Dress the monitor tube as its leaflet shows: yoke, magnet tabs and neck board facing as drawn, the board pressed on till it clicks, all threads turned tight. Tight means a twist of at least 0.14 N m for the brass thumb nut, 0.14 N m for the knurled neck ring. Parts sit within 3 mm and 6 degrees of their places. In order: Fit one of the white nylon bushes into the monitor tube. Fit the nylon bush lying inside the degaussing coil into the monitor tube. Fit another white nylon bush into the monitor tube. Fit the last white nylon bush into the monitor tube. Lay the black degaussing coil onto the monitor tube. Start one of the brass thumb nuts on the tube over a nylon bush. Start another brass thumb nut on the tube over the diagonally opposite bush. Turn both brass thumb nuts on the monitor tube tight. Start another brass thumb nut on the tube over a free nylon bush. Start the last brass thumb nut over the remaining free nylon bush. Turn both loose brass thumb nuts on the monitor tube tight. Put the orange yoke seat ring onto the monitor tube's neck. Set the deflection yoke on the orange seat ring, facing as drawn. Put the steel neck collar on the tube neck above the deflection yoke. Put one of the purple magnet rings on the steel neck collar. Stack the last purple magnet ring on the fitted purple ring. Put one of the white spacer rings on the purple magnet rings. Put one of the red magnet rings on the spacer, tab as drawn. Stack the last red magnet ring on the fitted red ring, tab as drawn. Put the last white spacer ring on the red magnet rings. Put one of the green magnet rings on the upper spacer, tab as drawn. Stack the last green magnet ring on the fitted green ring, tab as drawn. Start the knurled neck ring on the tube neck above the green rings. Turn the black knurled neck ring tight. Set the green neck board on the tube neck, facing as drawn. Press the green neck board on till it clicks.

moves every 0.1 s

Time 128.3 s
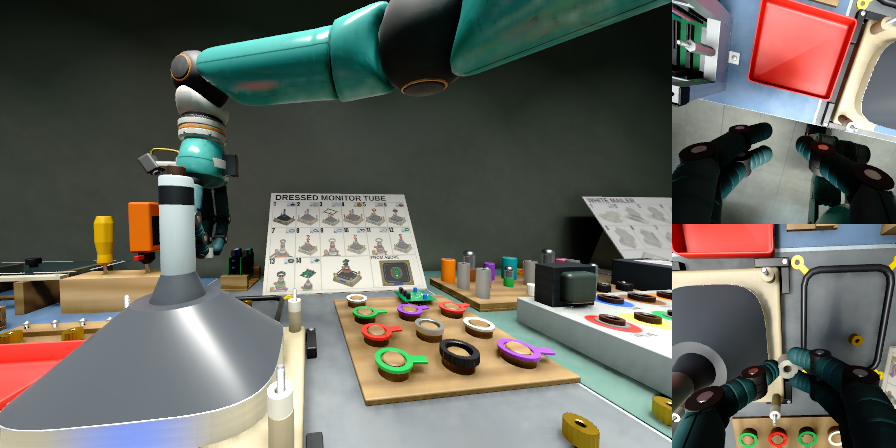C502 R453512331500600500486500599006t500488645i512511646m488511646e522458304 L406500277500600500596500529020t500519645i512482647m488482646e364450216 E493502

B501534501
B501531501
B501528501
B500524500
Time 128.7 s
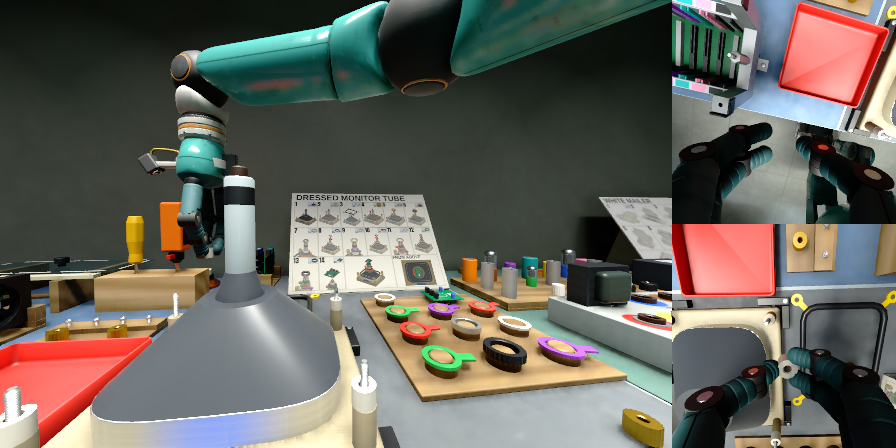C502 R453512331500600500486500599006t500488645i512511646m488511646e522458304 L406500277500600500596500529020t500519645i512482647m488482646e364450216 E493502

B500520500
B500515500
B501510501
B501505501
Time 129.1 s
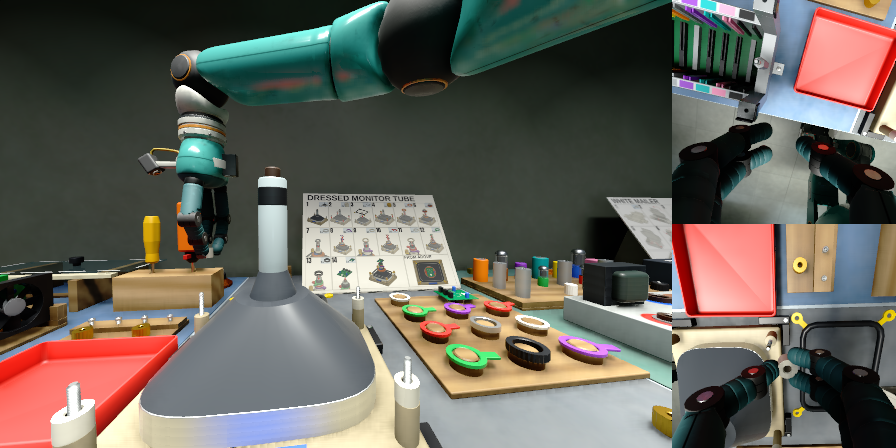C502 R453512331500600500486500599006t500488645i512511646m488511646e522458304 L406500277500600500596500529020t500519645i512482647m488482646e365450216 E493502

hold
hold
hold
hold
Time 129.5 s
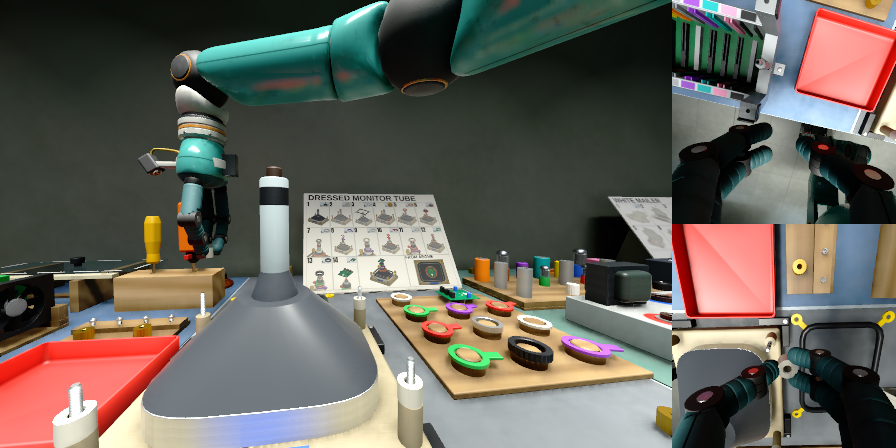C502 R453512331500600500486500599006t500488645i512511646m488511646e522458304 L406500277500600500596500529020t500519645i512482647m488482646e364450216 E493502

R500501499
R504505494500499500500
R509510488500498500500
R510513487500497500500
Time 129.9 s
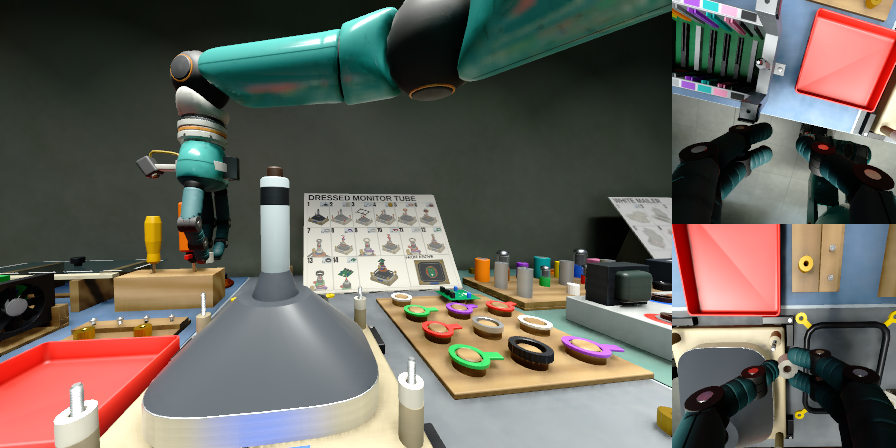C502 R455514328500600500485500599006t500488645i512511646m488511646e525459306 L406500277500600500596500529020t500519645i512482647m488482646e364450216 E493502

R508514489500497500500
R504509494
hold
R500500500
hold
